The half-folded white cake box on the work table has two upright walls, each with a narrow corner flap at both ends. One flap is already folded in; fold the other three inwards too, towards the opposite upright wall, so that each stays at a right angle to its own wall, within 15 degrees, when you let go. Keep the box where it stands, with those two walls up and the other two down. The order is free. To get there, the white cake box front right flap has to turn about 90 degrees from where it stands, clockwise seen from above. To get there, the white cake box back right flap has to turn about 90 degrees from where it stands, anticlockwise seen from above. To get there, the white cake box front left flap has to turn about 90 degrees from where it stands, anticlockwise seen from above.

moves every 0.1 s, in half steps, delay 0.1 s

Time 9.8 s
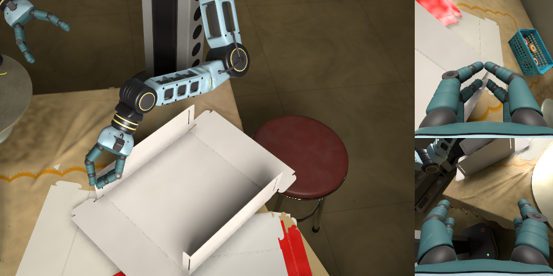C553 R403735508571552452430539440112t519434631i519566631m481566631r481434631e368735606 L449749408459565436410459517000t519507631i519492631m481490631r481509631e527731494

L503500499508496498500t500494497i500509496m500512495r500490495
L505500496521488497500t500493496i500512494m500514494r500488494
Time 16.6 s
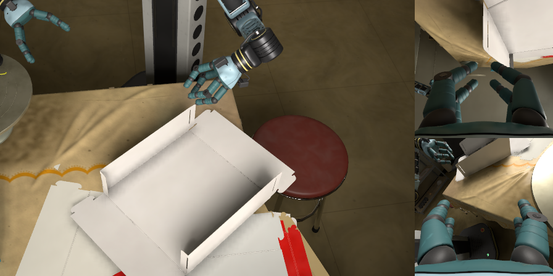C553 R403735508571552452430539440112t519434631i519566631m481566631r481434631e369735606 L505738470422558476530500404022t519519632i519481631m481481631r481519631e541740552

L491528499500506500500
L491540499500506500500
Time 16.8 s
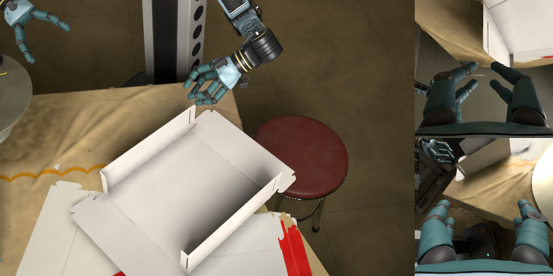C553 R403735508571552452430539440112t519434631i519566631m481566631r481434631e369735606 L505739470422558477529500404022t519519632i519481631m481481631r481519631e541740552

L493544500t500495500i500504500m500504500r500495500
L496544502500502500500t500496499i500505499m500505499r500495499
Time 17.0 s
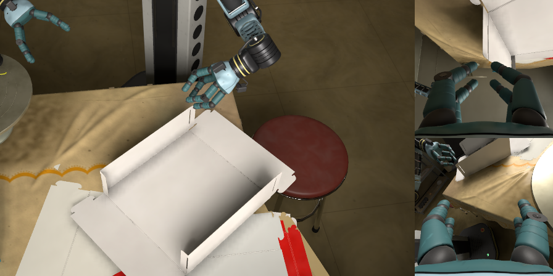C553 R403735508571552452430539440112t519434631i519566631m481566631r481434631e368735606 L504743470421557478527500404022t519519632i519481631m481481631r481519631e540741552

L499538504t500496500i500504500m500504500r500496500
L501526503t500496499i500504499m500505499r500496499
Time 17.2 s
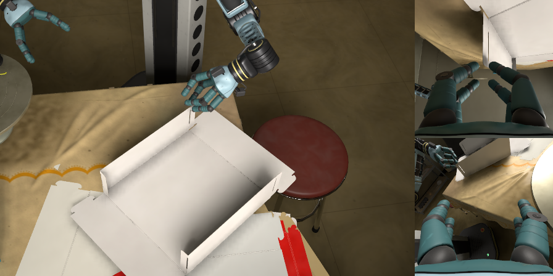C553 R403735508571552452430539440112t519434631i519566631m481566631r481434631e368735606 L503747470421557478526500404015t519516631i519484631m481484631r481516631e539741553

Lt500499500i500499500m500499500r500501500
Li500500501m500499500r500500501
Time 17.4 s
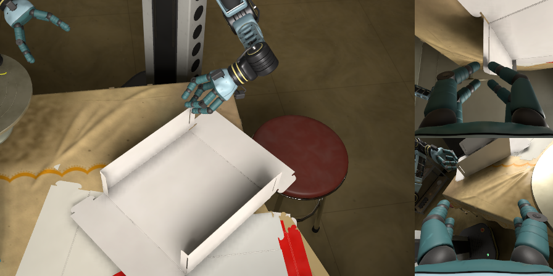C553 R403735508571552452430539440112t519434631i519566631m481566631r481434631e368735606 L503749470421557479526500404011t519514631i519486631m481487631r481514630e539741554

Lt500496500i500504500m500504500r500497500
Li500504500m500504500r500496500
